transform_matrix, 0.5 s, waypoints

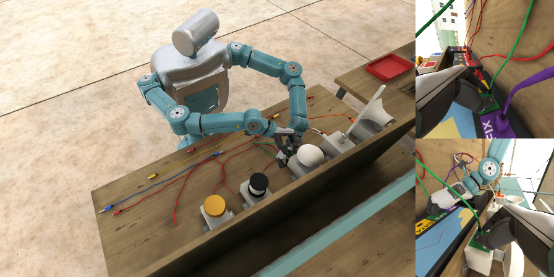R 682 134 246, 76 5 -65, -7 100 1, 3, tips 22 34 124, 16 58 126, 7 45 63. L 681 171 56, 70 -4 -72, 6 100 0, 3, tips 18 -34 123, 16 -58 126, 7 -45 63. Base. Camera 942 -324 995, -54 22 -81, 47 88 -7
right matrix: -0.650 -0.065 0.757 0.682 -0.038 0.998 0.054 0.134 -0.759 0.006 -0.651 0.246; gripper: 0.003; thumb: 0.022 0.034 0.124; index: 0.016 0.058 0.126; middle: 0.007 0.045 0.063
left matrix: -0.716 0.060 0.696 0.681 0.046 0.998 -0.038 0.171 -0.697 0.005 -0.717 0.056; gripper: 0.003; thumb: 0.018 -0.034 0.123; index: 0.016 -0.058 0.126; middle: 0.007 -0.045 0.063
base: 0.000 0.000 0.000

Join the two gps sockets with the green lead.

right matrix: -0.648 0.019 0.762 0.680 0.015 1.000 -0.012 0.134 -0.762 0.003 -0.648 0.248; gripper: 0.012; thumb: 0.019 0.026 0.124; index: 0.016 0.067 0.125; middle: 0.007 0.043 0.066
left matrix: -0.714 0.006 0.700 0.679 0.006 1.000 -0.003 0.171 -0.700 0.002 -0.714 0.059; gripper: 0.011; thumb: 0.016 -0.027 0.124; index: 0.015 -0.066 0.125; middle: 0.007 -0.044 0.067
